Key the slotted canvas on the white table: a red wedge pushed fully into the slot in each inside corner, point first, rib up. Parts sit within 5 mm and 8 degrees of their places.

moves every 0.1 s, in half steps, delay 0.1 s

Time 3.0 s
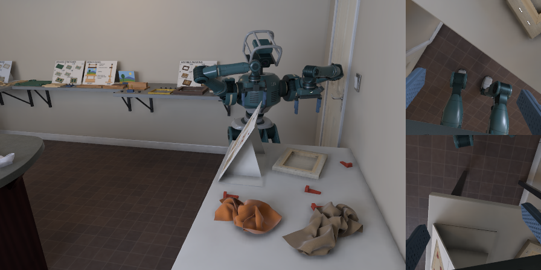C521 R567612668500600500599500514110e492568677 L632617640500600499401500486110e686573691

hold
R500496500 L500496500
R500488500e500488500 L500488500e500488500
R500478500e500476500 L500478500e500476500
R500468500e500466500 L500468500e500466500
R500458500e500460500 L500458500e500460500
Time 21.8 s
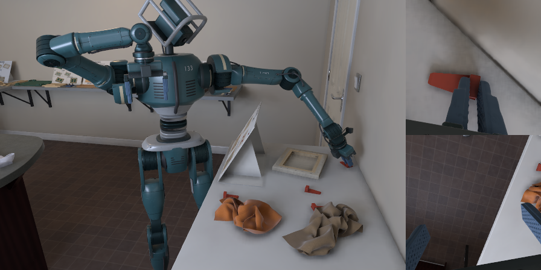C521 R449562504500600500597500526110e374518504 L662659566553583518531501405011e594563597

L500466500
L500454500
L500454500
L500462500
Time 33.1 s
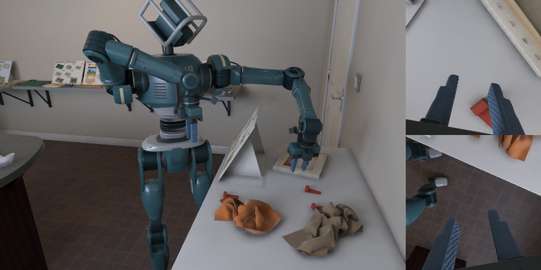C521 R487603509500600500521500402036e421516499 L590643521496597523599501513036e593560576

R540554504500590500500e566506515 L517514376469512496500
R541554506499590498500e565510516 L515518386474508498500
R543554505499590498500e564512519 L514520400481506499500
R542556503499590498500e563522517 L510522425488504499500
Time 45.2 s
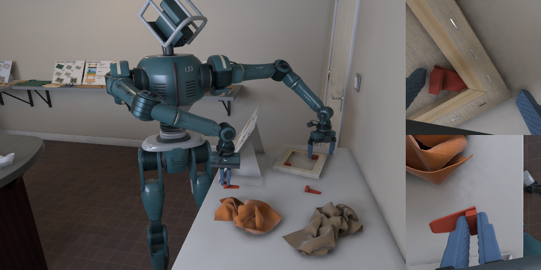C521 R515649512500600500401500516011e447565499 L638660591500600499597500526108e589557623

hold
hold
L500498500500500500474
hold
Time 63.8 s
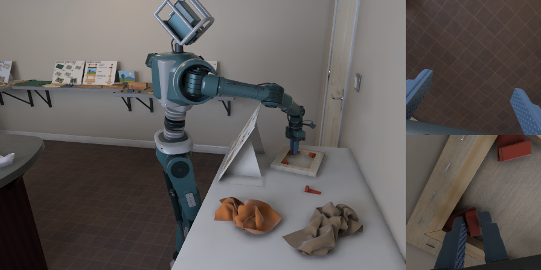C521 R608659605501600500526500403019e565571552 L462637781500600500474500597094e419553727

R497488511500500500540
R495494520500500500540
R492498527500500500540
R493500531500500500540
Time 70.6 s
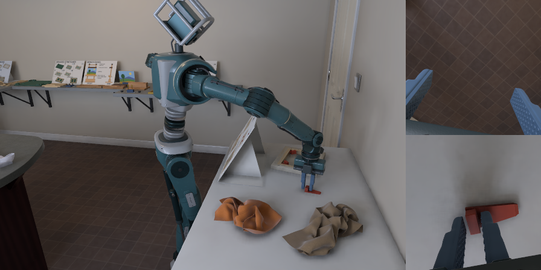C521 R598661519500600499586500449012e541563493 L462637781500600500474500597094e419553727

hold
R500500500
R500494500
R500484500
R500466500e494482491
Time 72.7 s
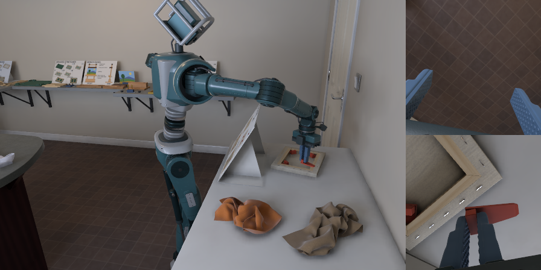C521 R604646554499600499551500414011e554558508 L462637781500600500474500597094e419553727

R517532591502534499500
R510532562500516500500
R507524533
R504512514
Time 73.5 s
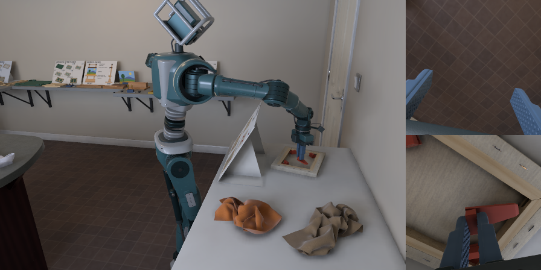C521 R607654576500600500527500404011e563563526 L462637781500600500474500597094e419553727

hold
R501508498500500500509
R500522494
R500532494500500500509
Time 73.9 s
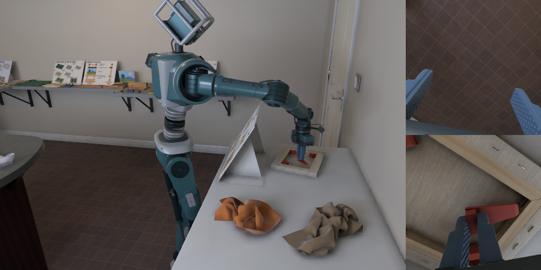C521 R607655575500600500527500404011e563564526 L462637781500600500474500597094e419553727

R501532496499500498509
R500528500
R500520500500500500509
R500512500
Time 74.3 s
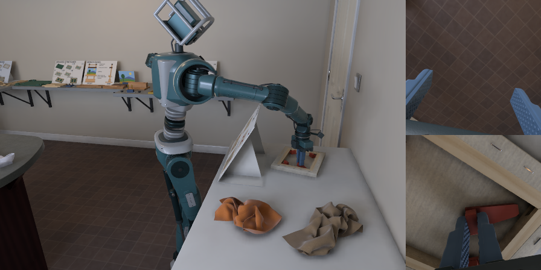C521 R607661574500600500527500404012e563568527 L462637781500600500474500597094e419553727

R500510500500500500509
hold
R499506498
hold
R499502498
R501492498
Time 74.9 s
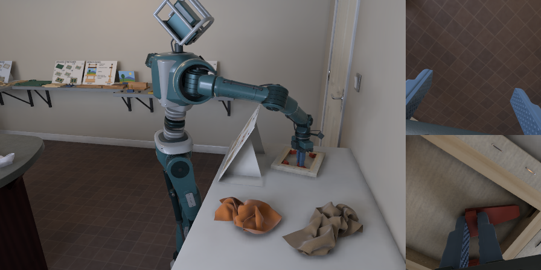C521 R607661575500600500527500404012e562568527 L462637781500600500474500596094e419553727

R502488493
R502490491
R502496491
hold
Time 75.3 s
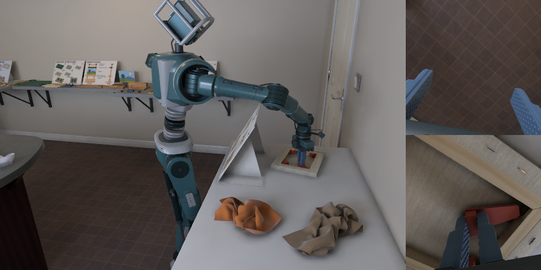C521 R608660573500600500527500404012e562567526 L462637781500600500474500597094e419553727

hold
hold
R502500491
R504500484
R505500478
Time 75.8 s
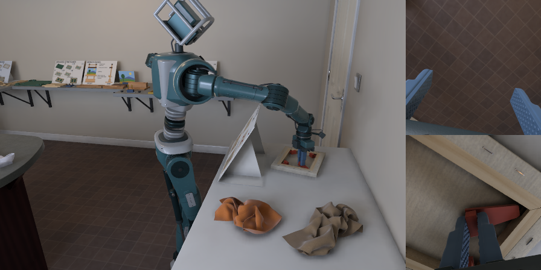C521 R608660572500600500527500404012e562567525 L462637781500600500474500597094e419553727

R505500478
R505500480
R506500482
R505500486
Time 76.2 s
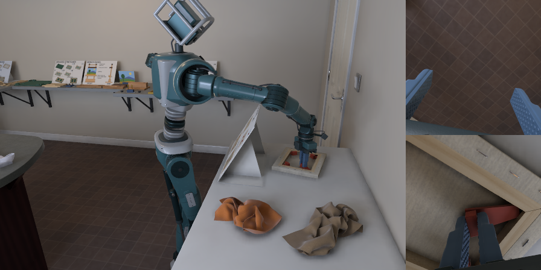C521 R609660568500600500527500404012e561567523 L462637781500600500474500596094e419553727

hold
hold
hold
R499500504
R496500509
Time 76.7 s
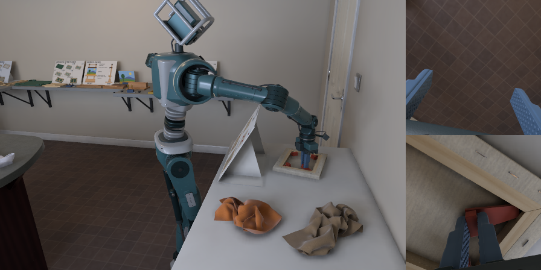C521 R610660566500600500527500404012e561567523 L462637781500600500474500597094e419553727

R495500514
R496500516
R497500513
R498500509
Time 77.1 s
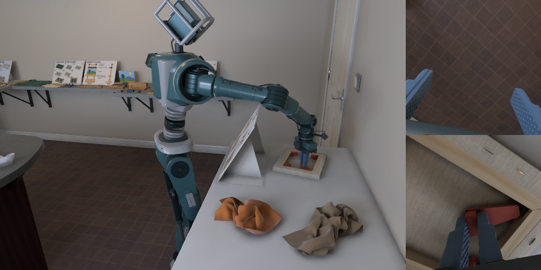C521 R609660569500600500527500404012e561567524 L462637781500600500474500597094e419553727

hold
hold
hold
R498506501500498500500
R496512501
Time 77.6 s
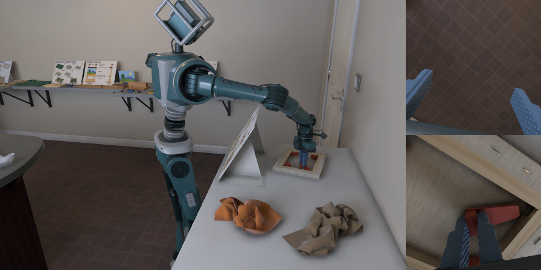C521 R609660570500600500527500404012e562567524 L462637781500600500474500597094e419553727

R496514499500498500500
R498512499
hold
hold
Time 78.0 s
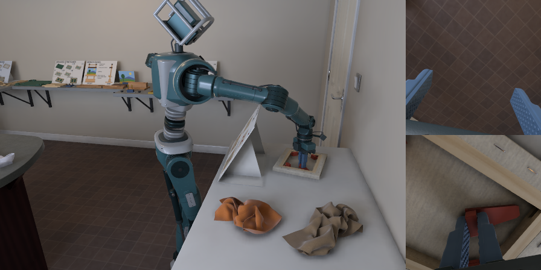C521 R608661570500600500528500404012e562568524 L462637781500600500474500596094e419553727

hold
R499500498
R501492496
R503490489
R503492487
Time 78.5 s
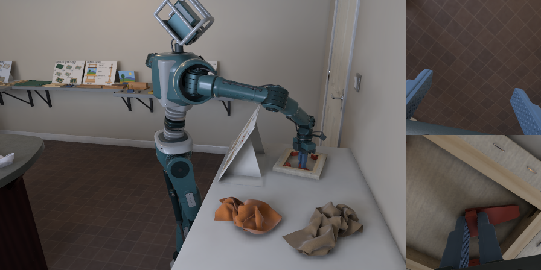C521 R608661570500600500528500404012e561568524 L462637781500600500474500597094e419553727

R501498489
hold
hold
hold
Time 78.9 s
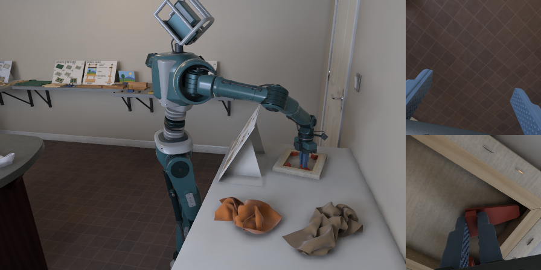C521 R609660568500600500528500404012e561567523 L462637781500600500474500597094e419553727

R502500491
R504500484
R506500482
R505500488
R502500493
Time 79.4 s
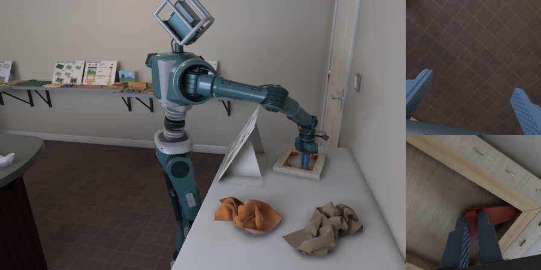C521 R610660565500600500528500404012e560567521 L462637781500600500474500597094e419553727

hold
hold
hold
R502498493
R503498489
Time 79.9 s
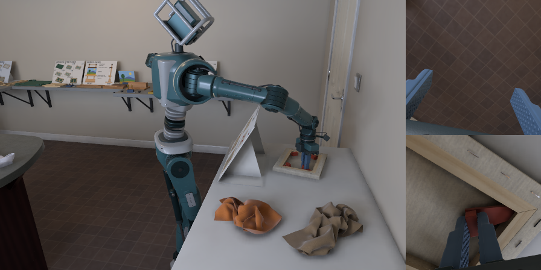C521 R610660564500600500528500404012e560567521 L462637781500600500474500596094e419553727

R504500484
R504500484
hold
hold
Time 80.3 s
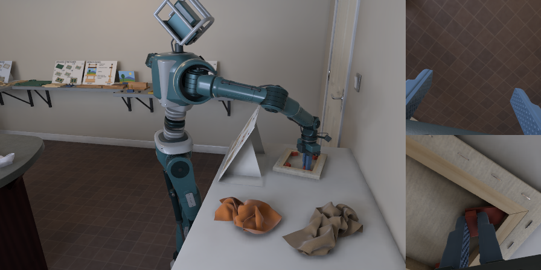C521 R611660561500600500528500404012e560567520 L462637781500600500474500597094e419553727

R500500500
hold
R500500500501500502510
R500500500501500502507
hold
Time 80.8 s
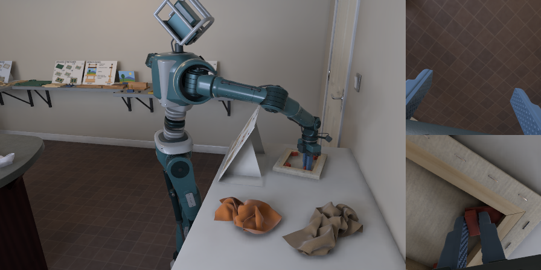C521 R611660561499600500528500404019e560567520 L462637781500600500474500597094e419553727

hold
R500498500
R500488500
R500476500499500498540
R502478493500500500540
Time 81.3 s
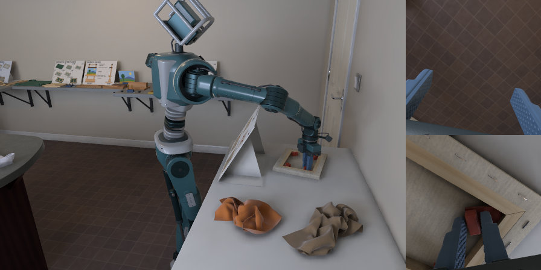C521 R611659561499600500528500404019e560567520 L462637781500600500474500597094e419553727

R503488487500500500540
R507496480500500500540
R508498475500500500540
R509500471500500500540e496494491
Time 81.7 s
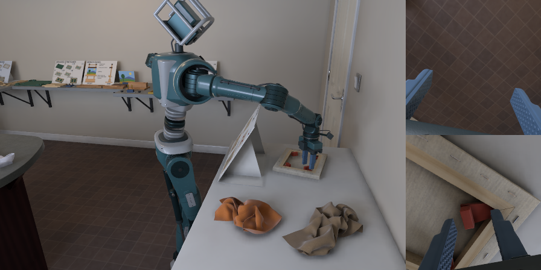C521 R612656558500600500528500404051e559565517 L462637781500600500474500597094e419553727

R507500471500500500540
R508500473500500500540
R506500476500500500535
R504502484
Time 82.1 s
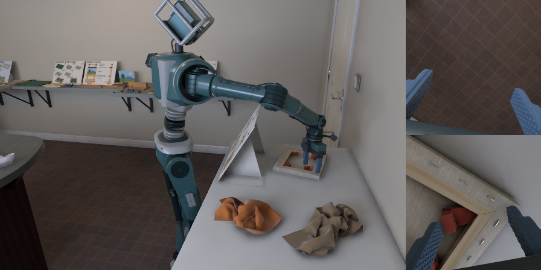C521 R613656553500600500528500404082e558565516 L462637781500600500474500597094e419553727

hold
hold
R501502502
R501514502
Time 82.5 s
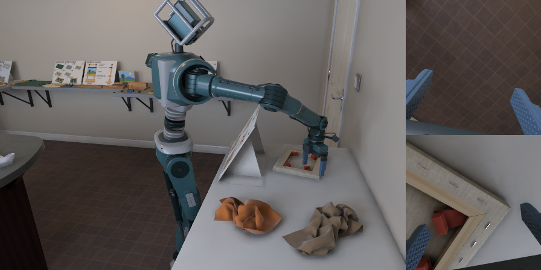C521 R614656551500600500528500404108e558565515 L462637781500600500474500597094e419553727

R500526500
R500526500
R500516500
hold
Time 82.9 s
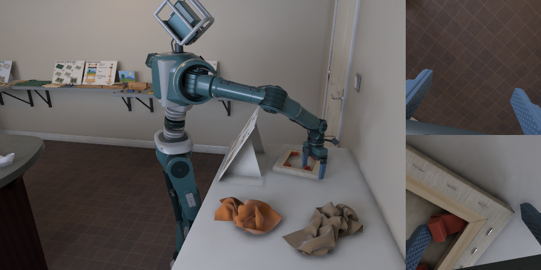C521 R614661551500600500528500404108e558568517 L462637781500600500474500597094e419553727

R500502500
R500500500500500500473
hold
hold
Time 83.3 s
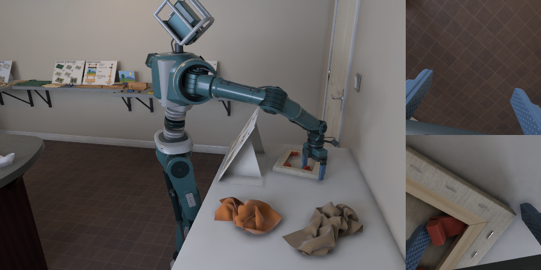C521 R614661551500600500528500404106e558568517 L462637781500600500474500596094e419553727

hold
hold
hold
hold
hold
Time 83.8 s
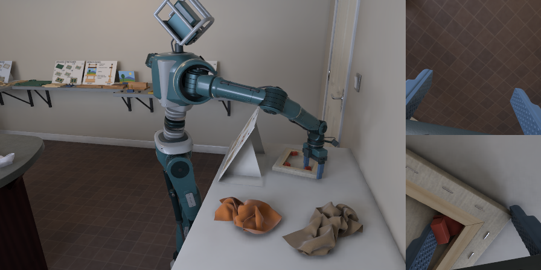C521 R614661551500600500528500404085e558568517 L462637781500600500474500597094e419553727

R500500500500500500510
R500500500500500500509
hold
hold
R500492500
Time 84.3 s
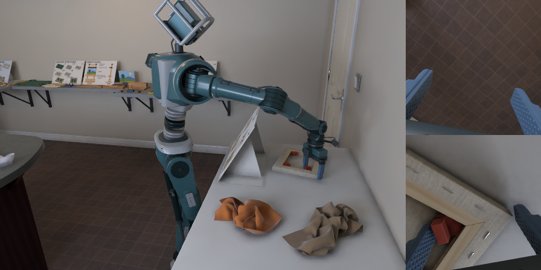C521 R614661551500600500528500404094e558568517 L462637781500600500474500597094e419553727

R500478500
R500460500
R500446500
R499442504
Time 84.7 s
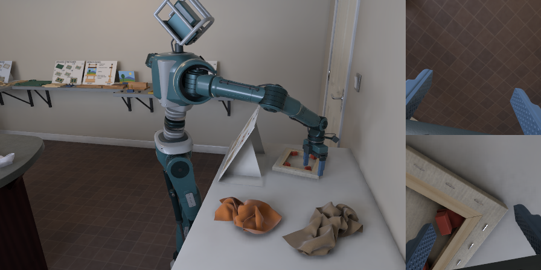C521 R614654551500600500528500404094e558564514 L462637781500600500474500597094e419553727

R500444508
R497434521
R495410536
R494400549e504450507
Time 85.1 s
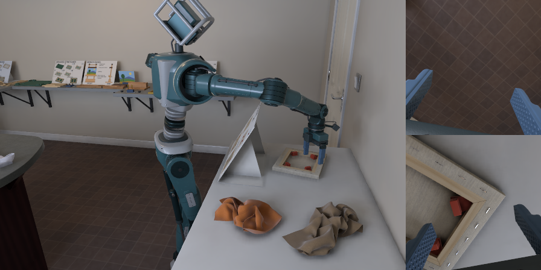C521 R613639555500600500528500404094e557557512 L462637781500600500474500597094e419553727

R495408553
R494434547
R495464536
R497486521
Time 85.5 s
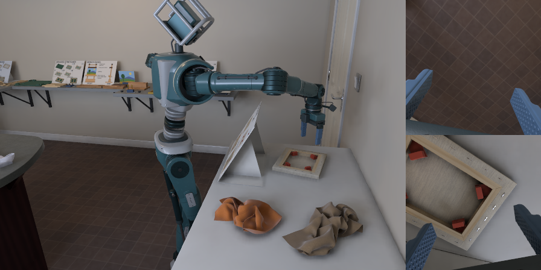C521 R612625564500600500528500404094e558551514 L462637781500600500474500597094e419553727

hold
hold
hold
hold
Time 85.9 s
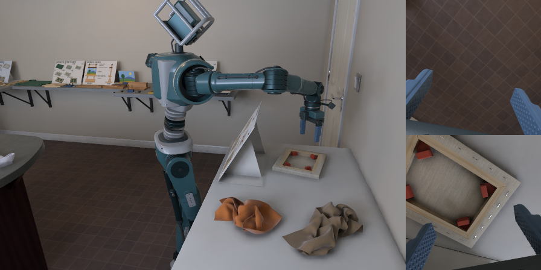C521 R612624566500600500528500404094e559550516 L462637781500600500474500597094e419553727

hold
hold
hold
hold
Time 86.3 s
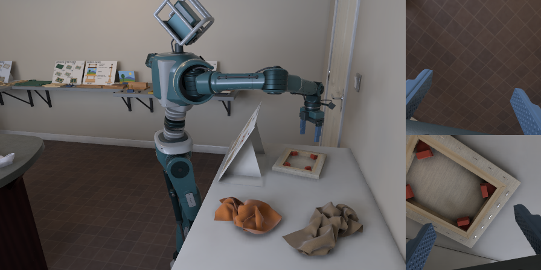C521 R612624566500600500528500404094e559550516 L462637781500600500474500596094e419553727

hold
hold
hold
hold
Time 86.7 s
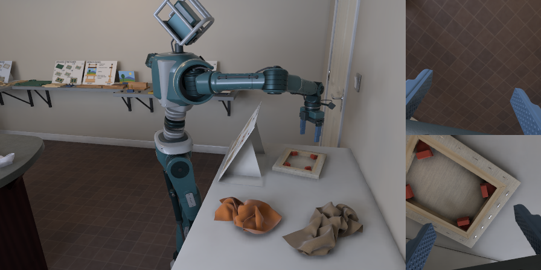C521 R612624566500600500528500404094e559550516 L462637781500600500474500596094e419553727

done
